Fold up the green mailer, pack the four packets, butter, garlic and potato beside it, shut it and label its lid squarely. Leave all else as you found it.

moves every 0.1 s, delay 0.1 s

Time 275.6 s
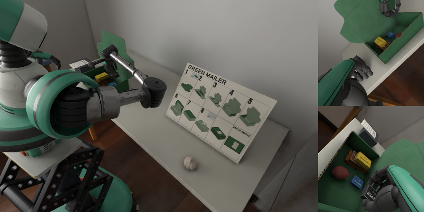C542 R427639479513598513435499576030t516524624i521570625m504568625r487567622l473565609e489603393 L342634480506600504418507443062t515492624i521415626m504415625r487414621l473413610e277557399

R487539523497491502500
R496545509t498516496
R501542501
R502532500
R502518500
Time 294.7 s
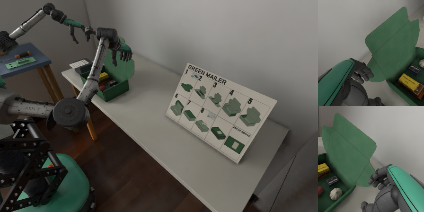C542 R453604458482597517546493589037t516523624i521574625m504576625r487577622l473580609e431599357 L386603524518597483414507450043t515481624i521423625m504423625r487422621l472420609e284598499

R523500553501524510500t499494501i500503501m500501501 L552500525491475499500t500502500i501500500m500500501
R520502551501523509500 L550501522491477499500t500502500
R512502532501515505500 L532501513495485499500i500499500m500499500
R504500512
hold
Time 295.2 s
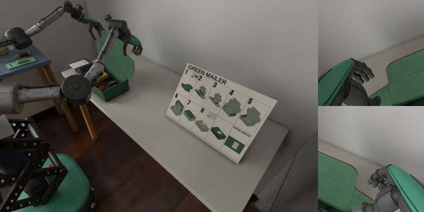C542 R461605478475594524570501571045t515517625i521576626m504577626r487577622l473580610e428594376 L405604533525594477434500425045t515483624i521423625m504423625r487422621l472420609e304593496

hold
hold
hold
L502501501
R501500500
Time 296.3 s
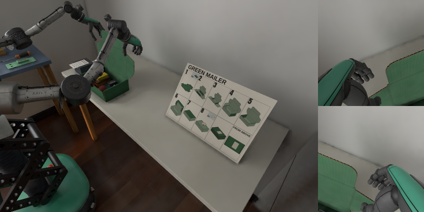C542 R461605479476594524571499571045t515517625i521576626m504577626r487577622l473580610e428595376 L405604533526594478434501425045t515483624i521423625m504423625r487423621l472421609e303594496

R498535498t500503500i500497500r500498500l499500500 L497535498t500498500i500502500r500501500l500503500
R498526499t500505500i500495500m500494500r500495500l500497500 L498526498t500496500i500505500m500505500r500504500l500505500
R499514499t500503500i500496500r500495500l500496500 L499514499t499498501i500505500m500505500r500504500l500506500
Rt500504500i500495500m500495500l500497500 Lm500505500
Rt500504500i500495500m500494500r500495500l500496500 Lt500496500i500505500m500505500r500504500l500505500
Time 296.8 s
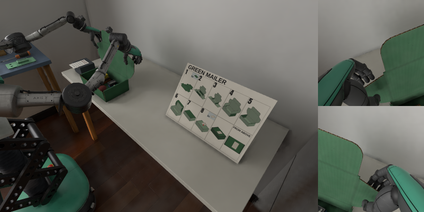C542 R460618478476594524571500571030t515525624i521569625m504570626r487568622l473573610e428601372 L404618533526594478434501425033t515477624i521430625m504429625r487430621l472430609e300600496

Rt500504500i500495500m500494500r500495500l500496500 Lt500495500i500505500m500505500r500504500l500505500
Rt500504500i500495500m500495500r500495500l500495500 Lt500495500i500505500m500505500r500504500l500505500
Rt500504500i500495500m500494500r500495500l500495500 Lt500495500i500505500m500505500r500504500l500505500
Rt500504500i500495500m500494500r500495500l500494500 Lt500495500i500505500m500505500r500504500l500505500
Rt500504500i500494500m500494500r500495500l500494500 Lt500495500i500505500m500505500r500504500l500505500
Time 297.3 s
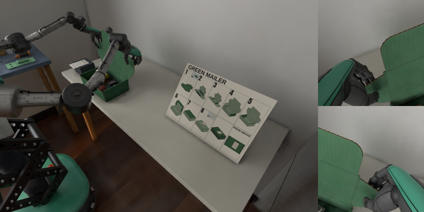C542 R460618478476594524571500571016t515531624i521561626m504561626r487561622l473566610e428601372 L404617533526594478434501425018t515470625i521438625m504437625r487436621l472437609e300600496

Rt499504500i500494500m500494500r500495500l500494500 Lt500495500i500505500m500505500r500504500l500505500
Rt499504500i500494500m500494500r500495500l500494500 Lt500495500i500505500m500505500r500504500l500505500
Rt500505500i500494500m500496500r500495500l500494500 Lt500495500i500505500m500505500r500504500l500505500
Rt500505500i500495499m500500499r500495500l500494499 Lt500500499i500506500m500505500r500504500l500504500
Rt500505500i500499499 Li500505500m500505500r500504500
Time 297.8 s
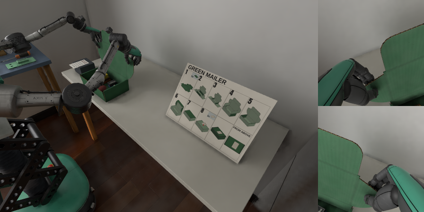C542 R460618478476594524571499571002t515537625i521554626m504553626r487553622l472556610e428601372 L404617532526594478434501425004t515464625i521445626m504444625r487442621l472445609e300600496

R499500500500502501500t501509497i499493497m500496498r501496500l500495500 L499500499499498500500t500493498i500503499m500501499r500507500l501503500
R497500498498511503500t503524489i498485494m501491497r501496498l500495500 L498499497497489502500t502479493i499508495m500503497r500505500l501500500
R494499496495521505500t506537478i498477489m501488494r502493497 L496499495495479504500t504465484i499516491m501507495r500505500l500502500
R493499495494526506500t506540475i498476488m501488494r501493496 L496498493494473505500t506459476i498521488m501510494r501507497
R493499495494528507500 L496498493493472505500t506461477i500522488r502509496
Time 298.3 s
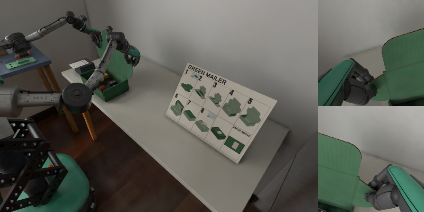C542 R459618477477594525583506555000t515540624i520551625m504551625r488551622l472549609e428600373 L403617531527594478450494413000t514460623i518448624m504447624r487446623l472448609e301599495

R492498495494528507500t506539476 L496498492493472505500r502510495
R491499496494527507500 L496498491493472506500m500510495
R490499496495528507500t506540476 L496499490492472505500r501509496e517491495
R489499496495528507500 L497499489492472505500e518491494
R487500497495528507500 L498500487493472504500e520493492
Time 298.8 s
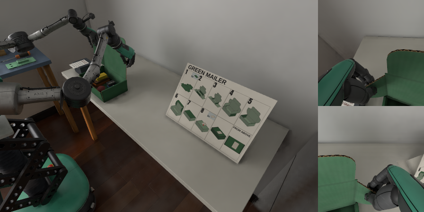C542 R454618475479594528598520507000t515539624i521550625m504551625r487551622l473549609e425598381 L402617527529594480499480402000t515460624i520449624m504448624r487447622l472449609e309596493

R486500498496528507500 L499500485493472504500
R483501500497528507500 L501501483493472503500i499520489m501509496
R480502502498527507500 L503502480494473502500
R476504506499524506500 L506503476495476500500
R475505508501520505500 L509505475496480499500
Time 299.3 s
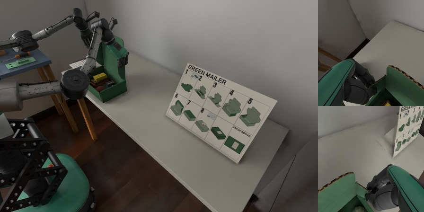C542 R447617474485593532586529458000t515539624i521552626m504552625r487550621l473549609e420597391 L402617519533593487547471417000t515460623i520447625m504447624r487450621l472449609e319595488

R481505508501511504500e493501510 L508505482496489499500i499524487
R489505507501503503500m501486493r501498499 L506504490497497499500i499523489m500511494r501502499
hold
Rt503538477m501486492 L505503495
Rr500500501 Lt502464478i499525488r500500501
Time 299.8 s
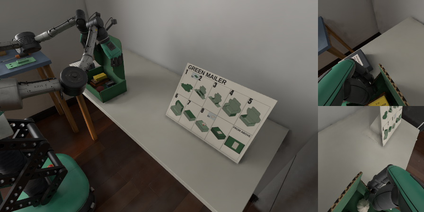C542 R443618475491593534578528444000t517540623i522555627m504553626r488547620l473549609e418596394 L403617515535593493561471426000t517458623i520444626m503447625r488453619l472449609e323595486

hold
R493505504503497503500t502535480i497474487m502487493 L503504494498503497500t501467481i499524489
R485510495508497498500t500528486i498478490m502489494e509518480 L496509487503504492500t499474487i499520492m502508496
R476516485513497492500t499523489i498480492m502491495e516526462 L487516479509506488500t498479490i499517493m502507496e463532515
R472521480515497489500t498520492i499482493m502492496r500501501e515530455 L482521475512506485500t497482492i499515494m501505497r500499500e454536514
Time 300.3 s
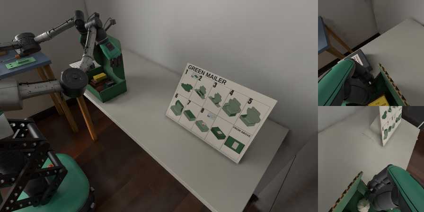C542 R440619473496591540579527446000t517540623i520556627m503552625r488547621l473549609e422602386 L400618512540591498558472424000t518458623i521443626m504447625r488453621l472449609e315601489

R473524479515497488500t497517493i500483493r500499499e510530457 L481524477512506485500t496485494i500514495m500504498r500501500
R478527481515497488500t497514495i500484494m501493497r500499499 L483527480512505485500t496487495i500513496r499500500
R482530483514496487500t495514494i498485494 L484530483513505486500t496488495i500512496m500502499
R485532484514496486500t496513495m501495497r500501500 L485532485514505486500t496488495r500499500
R488532486513497487500i500486495 L487532487514504487500t496489496i499511496m500501500
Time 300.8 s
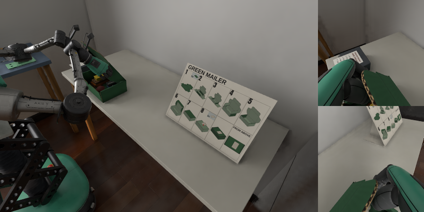C542 R430630462518576563587518453000t516539624i521555626m504551625r488546620l473549609e425615365 L391629504563576518548481414000t516460624i521444626m504448624r487453620l472449609e292616491

R492522492509497493500 L493522491508503492500
Rt497513495i499488496m500495498 L499510496502502497500
Rr500501500 Lt497489496
Ri498489496
Lt498492497i500508497m500501499
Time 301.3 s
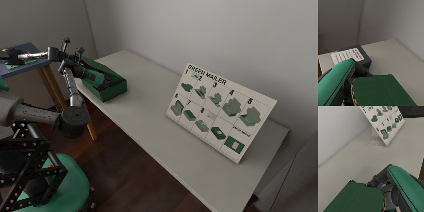C542 R428636459524567571589515456000t515538624i522554626m504551625r488549620l473549609e424618359 L388636502570567524545485412000t515460624i521444626m504447625r488452621l472449609e286619491

Lt499497499i500503499m500501500
Rt498513496 Lt500501500i500499500m500499500l500499500
Lt500501500i500499500m500498500r500498500l500498500
L502502499500502500500t500502500i500498500m500498500r500497500l500497500
Lt500503500i500498500m500497500r500497500l500497500
L501501499t500506500i500495499m500493500r500492500l500494500
Lt500510500i499492499m500488500r500489500l499487500
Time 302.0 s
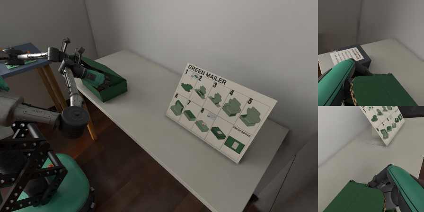C542 R428636459524567571589515456000t515538624i522554626m504551625r488549620l473549609e424618359 L388636501571567523543485411009t515464624i521438626m504442625r488448621l472445609e286619490

Li499492499m500488500l500487500
Lm500493500r500493501
Li500499500m500499501r500491501l501496500
Li501502500r500492501
L498498499m500502500r500494500l500499500
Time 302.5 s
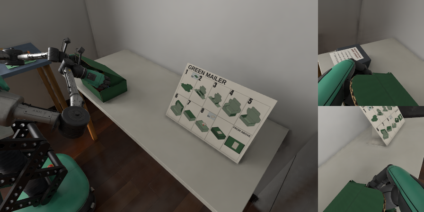C542 R428636459524567571589515456000t515538624i522554626m504551625r488549620l473549609e424618359 L388636501571567523543485411026t516472624i521431625m504432625r488432622l473432609e286619490

L488492490499501501500i500503500r499500500e493494503
L477485483499503503500i500503500r500502500
L469484488502505504500m500502500r500503500
L467489499505507504500t499504500i500499500m500497500r500497500l500496500
L468490512509510507500t499510500i500491500m500490500r500491500l500490500
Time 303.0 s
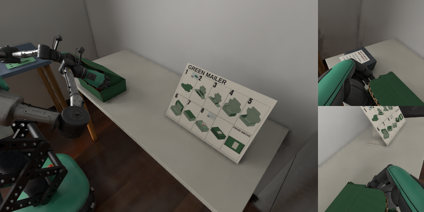C542 R428637459523567571589515457000t514538624i521553626m504551625r488549621l473549609e424618359 L376630497569569520538490408025t515473624i521433625m504433625r488432622l473430609e276615493

L472486519514513510500t500515500i500485500m500485500r500487500l500486500
L482473518521515516500t500517500i500482500m500483500r500484500l500484500
R499501501500499500500t500513495 L492460511526516520500t500518500i500482500m500483500r500483500l500484498e494473509
L502454505527517522500m500488500r500487500e506474510
L510455500525519523500t500499500i500502500m500502500r500501500l500502500e513478508
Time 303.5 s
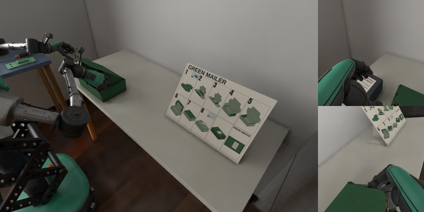C542 R428637459523567571589515457000t514538624i521553626m504551625r488549621l473549609e424618359 L368615504554578532508533406074t515497624i521408626m504409625r487408622l472407608e266602496

L524460493521523523500t501500500i500501500m500501500r500501500l500501500e521481508
L536465486517527522500t500505500i500495500m500494500r500495500l500495498e528482507
L548472478513529522500t500513500i500486500m500486500r500487500l500489495e539483506
L555479473508529521500t500515499i500486499m500485500r500488500l500489495e547484503
L553494474504523516500i500491498r500491500e546490499
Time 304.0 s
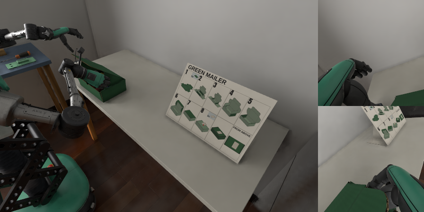C542 R428637459523567571589515457000t514538624i521553626m504551625r488549621l473549609e424618359 L387598496536587534449549429095t515508624i521398625m504398626r487399622l473401605e284593500

L544507478501515510500r500494499l499495497e539497495
Re498503500 L530517483499508505500e527504495
Rt501510497i499493497m500496498 L518520488499503502500
Rt500503499i500498499m500499499 L508516494
Rt500499500i500501500m500501500r500501500l500501500
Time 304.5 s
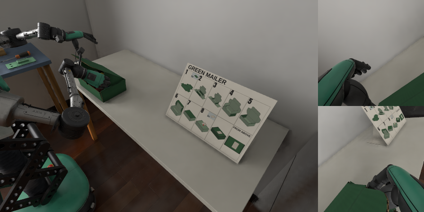C542 R428637459523567571589515458000t515537624i521553626m504551625r488549621l473549609e424619359 L402605488530590530435543438096t515512623i521394624m504394625r487393621l473399604e297594498

Rt500499500i500501500r500502500l500502500
Rt500498500i500502500m500502500r500503500l500503500
Rt500498500i500502500m500503500r500503500l500503500
Rt500495500i500507500m500508500r500507500l500506500
Rt500490500i500516500m500512500r500509500l499514500
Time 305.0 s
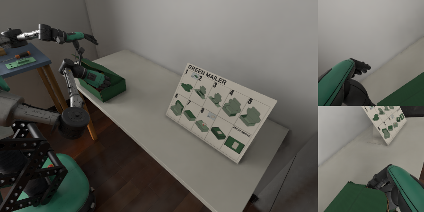C542 R428637459522567571589515458008t514534624i522557626m504556625r488554620l473553609e424619359 L402605488531590530435543437096t515512623i521394624m504394625r487393621l473399604e297594498

Rt500493500i499511499m500512500r500510501l499512500
Rt500497500i499505499m500506500r500510501l500508500
Rl500506500
Ri500499500
R498498497l500503500
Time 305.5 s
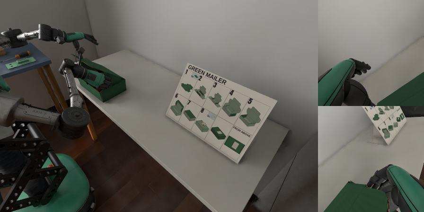C542 R428637460522567571589515458025t514527624i521567625m504567625r488567621l472568609e424619359 L402605488531590530435543437096t515512623i521394624m504394625r487393621l473399604e297594498

R488492487499501500500
R480486476497501501500
R484485468496499499500
R495488466496495496500t501503500i500498500m500498500r500498500l500497500e507488471
R510493468494490492500t501505500i500495500m500495500r500495500l500495500e510480458 L500501499
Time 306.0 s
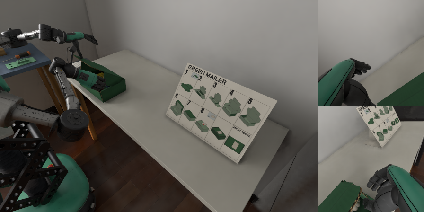C542 R422631447522570568591511459023t515528624i521566625m504566625r488567621l472568609e425617352 L402605488531590530435543437096t515512623i521394624m504394625r487393621l473399604e297594498

R522496474490485489500t500505500e508474453 L499502498
R528495489485478486500t500504500i500495500m500495500r500495500l500495500e506473462 L498504497
R529492504480473484500t500504500i500495500m500495500r500495500l500495500e506474476 L497506497t500501499
R528492513477470482500t500504500i500495500m500495500r500495500l500495500e505478488 L496508497
R527490518476469482500t500504500i500495500m500495500r500495500l500495500e505480495 L496508497
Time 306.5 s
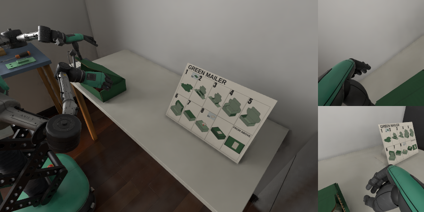C542 R435629443516583554598480501008t515535624i521558625m504558625r488558622l472560609e429604336 L400607486531590530435543437096t515511623i521394624m504394625r487393621l473399604e296595498

R526490519476469482500t500504500i500495500m500495500r500495500l500495500 L496508496
R524492520477469482500t500504500i500495500m500495500r500495500l500495500 L495509496
R520494524479467482500t500505500i500495500m500495500r500495500l500496500 L495509496t501500500
R515496530481465482500t500505500m500497500 L495510496t500499500
R509498535484464483500t500505499i500496499 L495512496t500499500
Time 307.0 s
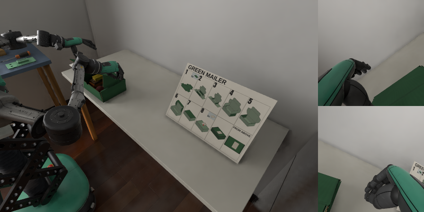C542 R447626454522593528568465564000t515541625i521552626m504551625r488551622l472553609e431598339 L398612484531590530435543437096t515510623i521394624m504394625r487393621l473399604e294597498

R504500540486463484500t501509497i500493498m500497499e505491524 L495513496t500498500
R499502544488461485500t501512495i499492497e504490530 L495513495t500498501
R496503548490460486500t501511496e503490536 L495514495
R494505548491461487500t501509497i499494498 L495514496
R492507547492463488500t502510496i500493497 L495515496
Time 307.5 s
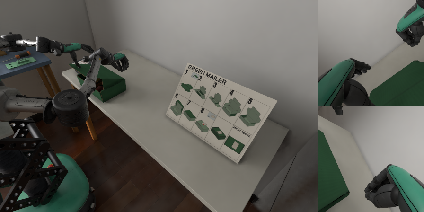C542 R447628476529593525500474597000t514543624i521552626m504550625r488550622l472553609e433593357 L396619482531590530435543437096t516507624i521394624m504394625r487393621l473399604e292601497

R490511545492465489500t502509497 L496515496500500500500t500501499
R487517543493468489500 L496518496t500501499e496505499
R483525539493471490500t502511496i499492497m501497498 L495519496e496505499
R481530534494475491500t502512496 L495520496e495507498
R482532526495481493500 L496521496e496509498
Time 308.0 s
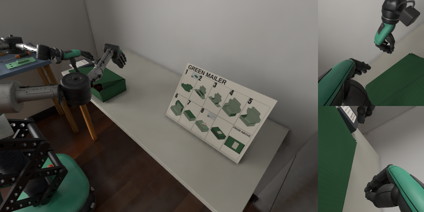C542 R440639498531591529445492583000t515544624i522552626m504549625r488550622l472553609e425595383 L393629480530591529435542437096t517507623i521394624m504394625r487393621l473398604e290604497

R485530518497486494500 L497520496e496508498
R490531507498492496500t501511496 L497520497
R494527501t501510496 L498518498t499501500
R497519498500499500500 L499512498
L500505499
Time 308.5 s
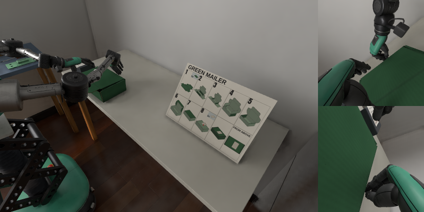C542 R435653502531590530434498575000t515544624i522552626m505550625r488550622l472553609e419601390 L392638478531591529435542437096t516507623i521394624m504394625r487393621l473398604e288608496

Rt501511496
hold
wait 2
R499499499 L499499500
R499498499 L499499499
L499499499
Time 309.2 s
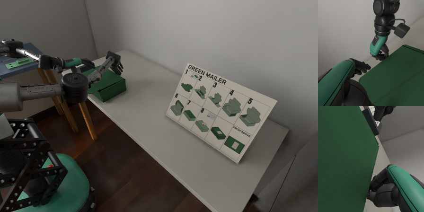C542 R435653502531590530434498575000t515544624i522552626m505550625r488550622l472553609e420601389 L392638478531591529435542437096t516507623i521394624m504394625r487393621l473398604e288608496

Lt500504500
Lt500505500
hold
Lt500503499
hold
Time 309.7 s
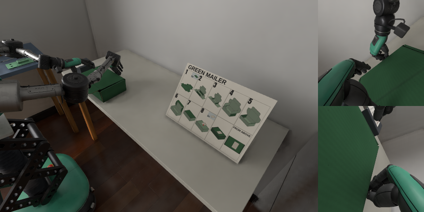C542 R435653502531590530434498575000t515544624i522552626m505550625r488550622l472553609e420601389 L392638478531591529435542437096t515512623i521394624m504394625r487393621l472398603e288608496

Lt499502499
Lt499500500
Lt500499500
hold
hold
hold
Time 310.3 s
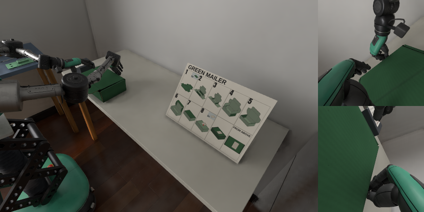C542 R435653502531590530434498575000t515544624i522552626m505550625r488550622l472553609e420601389 L392638478531591529435542437096t515513622i521394624m504394625r487393621l472397603e288608496

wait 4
Lt500499500
hold
Lt500499500
Lt500499500
Lt500498500
Lt501497501
Lt500500501
Lt500502501
hold
Lt500502499
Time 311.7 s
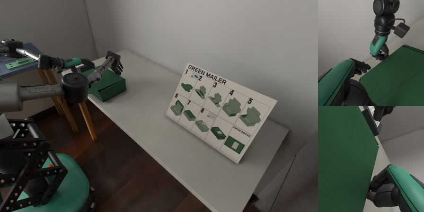C542 R435653502531590530434498575000t515544624i522552626m505550625r488550622l472553609e420601389 L392638478531591529435542437096t515512623i521394624m504394625r487393621l472397603e288608496

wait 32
Lt500499500
hold
Lt500501499
Lt500501500
hold
Lt500500501
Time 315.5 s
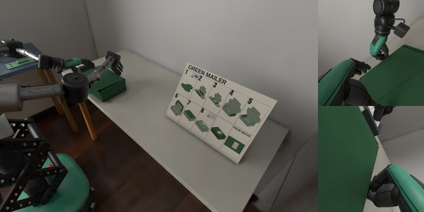C542 R435653502531590530434498575000t515544624i522552626m505550625r488550622l472553609e420601389 L392638478531590529435543437096t515513622i521394624m504394625r487393621l472397603e288608496

hold
hold
hold
Lt500499500
hold
hold
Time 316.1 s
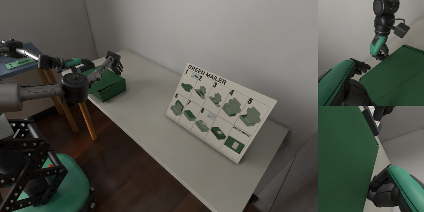C542 R435653502531590530434498575000t515544624i522552626m505550625r488550622l472553609e420601389 L392638478531591529435542437096t515513623i521394624m504394625r487393621l472397603e288608496

hold
hold
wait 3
R489499503498497502500 L499503494503497497500
R480499506496494504500 L498508488507494493500
R481499506496495503500 L501514487508495492500
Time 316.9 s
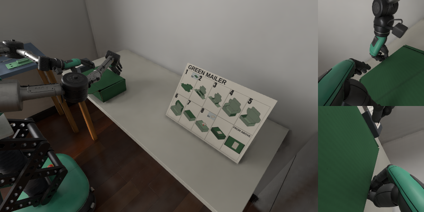C542 R431652503528592529431498572000t515544624i522552626m505550625r488550622l472553609e418601392 L392639476533588535439548437096t514512623i521394624m504394625r487393621l472397603e290611494

R489500504498497502500 L504517489508497492500t501500500
L505522488508498493500t505500501e512514491
L503525486507499494500t509500501e511513491
L498526486t513503500
L492523487t512503500
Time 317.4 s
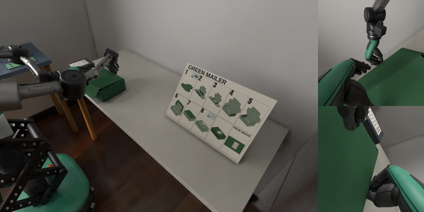C542 R428652504525593528429498571000t515544624i522552626m505550625r488550622l472553609e416601394 L392647470540580545446560441096t512511623i521394624m504394625r487393621l472397603e295617490

L493514492t509502500
L498504498
L507498507t498499500
L514494515t495499500
L517488519t495497501
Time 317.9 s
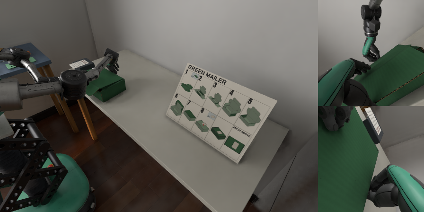C542 R428652504525593528429498571000t515544624i522552626m505550625r488550622l472553609e416601394 L393650470541579545447561441096t518517621i521394624m504394625r487393621l472397603e295618489

L516482520e504487506
L516480519498500501500t498491503
L516480519496500503500t499488504i500502501
L515482518495500505500t499489504i500503501m501503501
L514484516495499505500t500490503
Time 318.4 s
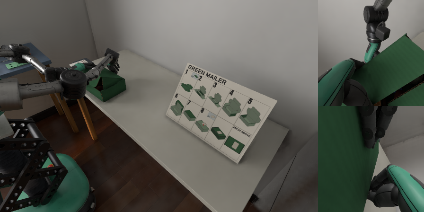C542 R428652504525593528430498571000t515544624i521552626m505550625r488550622l472553609e416600395 L401641478538582542444557439096t514517621i521394624m504393625r487393621l472397603e297612492

L513489515495499504500t500488504m500501500
L511494514495500504500t501484505
L507499510496500504500t501481507m500499500l500499499
L504502507496499503500t501478508m500499500
L502503505495499504500t501475508i500497499l499498499e502496501
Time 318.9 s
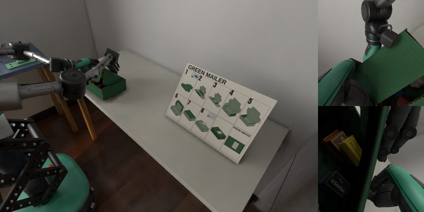C542 R428652504525593528430498571000t515544624i521552626m505550625r488550622l472553609e416600395 L404639482532588535440547435096t514522619i521396625m504394626r487393621l473398603e299610492

L501505504494500505500t502473508i500497499e502495502
L502506504493500506500t502473508l499496498
L502508504493499506500t502473507
L502509505492499507500t502473507m500504501r500501501
L502511505490499509500t502472506i500505502m500506501r500502501
